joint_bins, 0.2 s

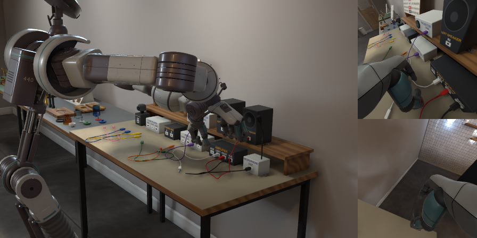R joints 127 77 -125 122 -129 94 -36, 579 -513 1037, 25 0 -97, -1 -100 0, 20, tips 24 30 133, 25 86 135, 9 54 93. L joints 90 3 -97 79 -126 102 -14, 712 -145 888, 25 -20 -95, -14 -98 17, 16, tips 24 -33 133, 26 -83 135, 9 -54 93. Torso joints 525. Base. Camera -589 -1731 1571, 57 78 -26, 81 -59 0

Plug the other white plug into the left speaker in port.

128 128 128 128 128 128 128 43 128 128 128 128 128 128 128 128 128 135 141 118 155 117 112 102 33 128 128 128 128 128 128 128 128 128 128 128 128 128
